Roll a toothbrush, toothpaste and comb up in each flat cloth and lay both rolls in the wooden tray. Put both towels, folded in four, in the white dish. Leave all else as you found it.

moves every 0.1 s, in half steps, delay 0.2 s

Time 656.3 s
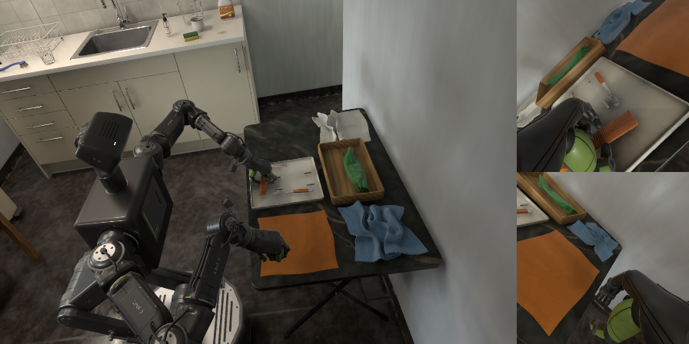C541 R478723409500600500598500521028t515525625i524568626m506568625r490540566l479539559e429691332 L469753518500600500401500511013t517473606i517434607m506455564r490459557l478459552e392694576

L500480500
L500478500
L499480499
L499488499
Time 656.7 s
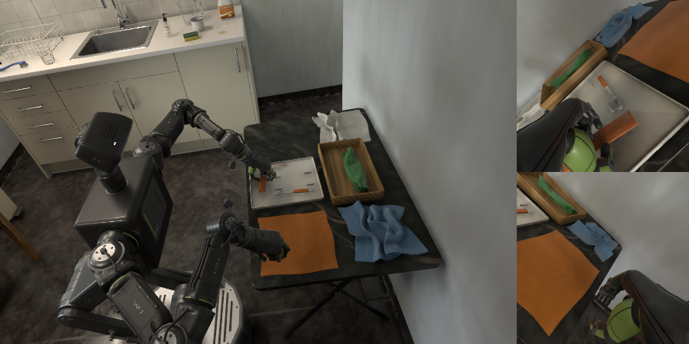C541 R478723409500600500598500521028t515525625i524568626m506568625r490540566l479539559e429691332 L469749518500600500401500511013t517473606i517434607m506455564r490459557l478459552e392694576

hold
hold
R495500485500488500500 L505490483
R491504472500478500500 L510480466500498500500
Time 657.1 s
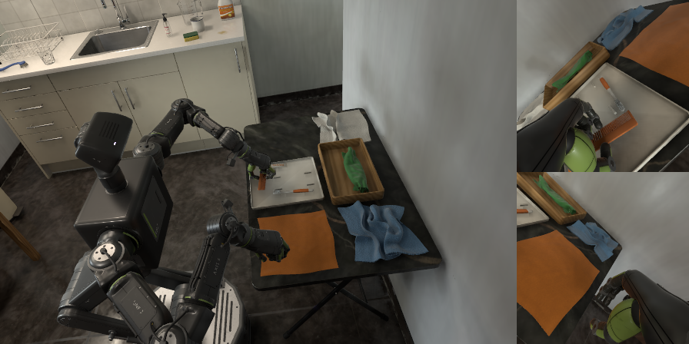C541 R478723409500600500598500521028t515525625i524568626m506568625r490540566l479539559e429691332 L469747518500600500401500511013t517473606i517434607m506455564r490459557l478459552e392693576

R489506465500474500500 L514478456501496499500
R489504468500474500500 L514482453
R489504471500474500500 L514484453500498500500
R491504472500474500500 L516486451500498500500
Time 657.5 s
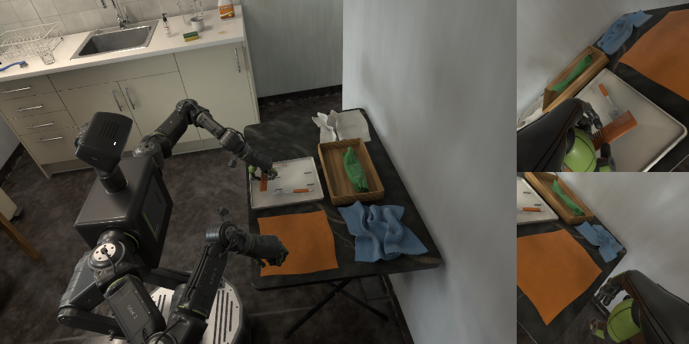C541 R476724404500600500593500536028t515525625i524568626m506568625r490540566l479539559e420692325 L471744511500600500400500509013t517473606i517434607m506455564r490459557l478459552e401694574

R491504475500474500500 L515490449500496500500
R491504478500474500500 L515494446
R492504479500478500500 L517498442500496500500e563500463
R494504480500480500500 L519500436
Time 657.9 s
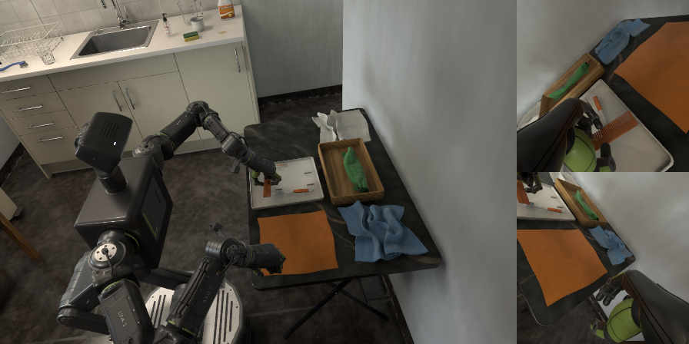C541 R474725398500600499584500554028t515525625i524568626m506568625r490540566l479539559e413693320 L475742500500600500400500507013t517473606i517434607m506455564r490459557l478459552e414696568

R492504482501482501500 L522500427501496499500
R492504482501482501500 L522502422501496499500
R494504483500482500500 L523504420499496499500
R492502485500482500500 L523506420499494499500e563504427
